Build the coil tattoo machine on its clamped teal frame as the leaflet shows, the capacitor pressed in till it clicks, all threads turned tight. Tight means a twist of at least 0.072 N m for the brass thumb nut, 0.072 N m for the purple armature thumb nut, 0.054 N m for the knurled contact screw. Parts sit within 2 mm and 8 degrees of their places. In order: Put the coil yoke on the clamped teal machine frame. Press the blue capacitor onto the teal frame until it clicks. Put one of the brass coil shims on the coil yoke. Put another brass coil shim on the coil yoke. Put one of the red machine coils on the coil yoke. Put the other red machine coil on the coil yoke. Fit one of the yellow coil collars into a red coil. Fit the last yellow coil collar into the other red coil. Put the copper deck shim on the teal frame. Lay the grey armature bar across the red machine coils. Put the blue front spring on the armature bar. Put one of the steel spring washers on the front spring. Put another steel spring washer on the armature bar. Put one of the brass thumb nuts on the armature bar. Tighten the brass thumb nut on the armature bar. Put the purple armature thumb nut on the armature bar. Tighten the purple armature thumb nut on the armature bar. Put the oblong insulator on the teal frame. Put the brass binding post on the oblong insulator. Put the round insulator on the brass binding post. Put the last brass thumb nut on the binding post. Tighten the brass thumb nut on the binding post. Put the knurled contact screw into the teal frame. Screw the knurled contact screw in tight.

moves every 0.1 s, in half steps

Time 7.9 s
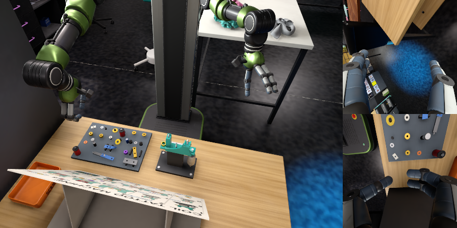C545 R416644393500600500480500402027t500477630i512521630m488521630e429557455 L578628408521572434479569569126t500575645i512426647m488426647e545583515

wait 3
R501500502498498501500
R503498501497496499500
R507498495495488498500
R515496489490476498500
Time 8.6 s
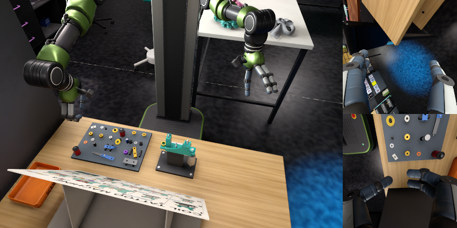C545 R417644393500600499483499402027t500477630i512521630m488521630e429558456 L578628408521572434479569569126t500575645i512426647m488426647e545583515

R525492481486462497500
R536488476483446496500
R544484475481432497500
R554478478481420497500
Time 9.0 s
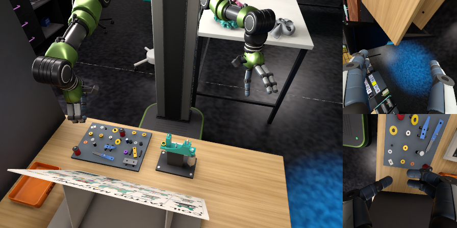C545 R421643389503600492505492400027t500477630i512521630m488521630e433561459 L578628408521572434479569569126t500575645i512426647m488426647e545583515

R558472484484412498500
R560466492487406501500
R560460503491402504500
R556456515495400509500
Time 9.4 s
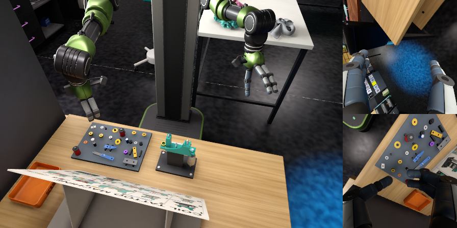C545 R432637386511598487559483421027t500477630i512521630m488521630e440567466 L578628408521572434479569569126t500575645i512426647m488426647e545583515

R549452525498404512500
R541452531504410516500
R532452534507420517500
R524454536510430518500
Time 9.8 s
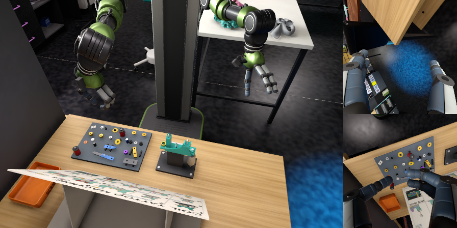C545 R439629391509599493592489463027t500477630i512521630m488521630e445572474 L578628408521572434479569569126t500575645i512426647m488426647e545583515

R516460532509442516500
R510468528508456514500
R505476522506470510500
R502484514503482507500
